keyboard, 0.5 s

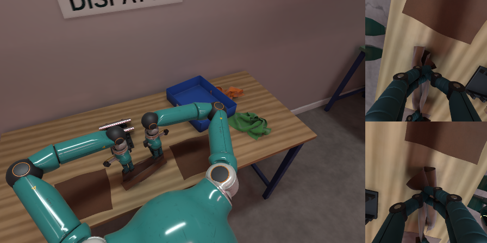R -124 887 626, 0 100 0, 66 0 -75, 0, tips 0 -4 146, 12 4 147, -12 3 147. L -243 880 543, 1 100 0, -66 0 75, 0, tips 0 6 145, 12 2 145, -12 -5 147. Base. Camera 977, 1 72 69, 100 -1 0

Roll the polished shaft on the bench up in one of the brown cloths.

R> d8 f2 s9 L> d15 f1 s18
